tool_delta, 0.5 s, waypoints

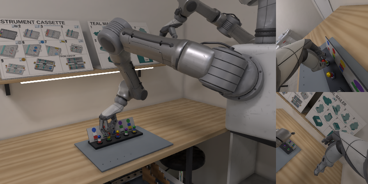R 152 45 1184, 0 100 0, -73 0 69, 104, tips 9 -10 133, 25 112 135, 7 113 135, -11 113 131. L -152 435 1017, 0 100 -1, 83 1 56, 8, tips 16 -38 133, 25 -62 135, 7 -61 135, -11 -43 68. Base. Camera 497, -1 23 97, 100 2 0

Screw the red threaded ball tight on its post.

R503500500500500500500t500500500 L498499500500500628492t500493498i499503499m500505498r500499495 B500500500
